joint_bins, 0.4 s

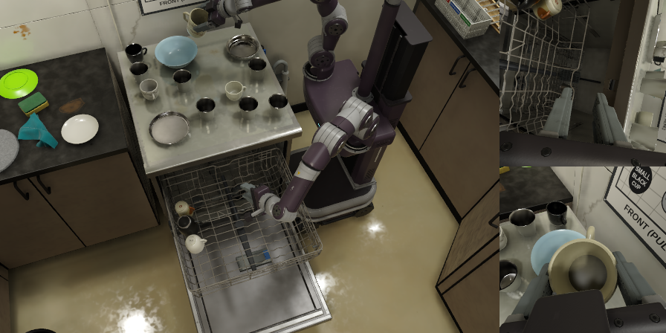R joints 17 -11 25 95 -42 22 30, 509 -387 1067, 68 -48 -56, -38 -88 28, 78. L joints 32 33 35 68 -118 -73 -57, 526 260 813, 34 -78 -52, 2 -55 83, 30. Torso joints 522. Base. Camera 752 1006 2241, -16 -50 -85, -95 31 0

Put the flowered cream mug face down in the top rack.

118 125 119 144 136 95 80 184 153 116 123 142 143 70 145 81 128 128 128 128
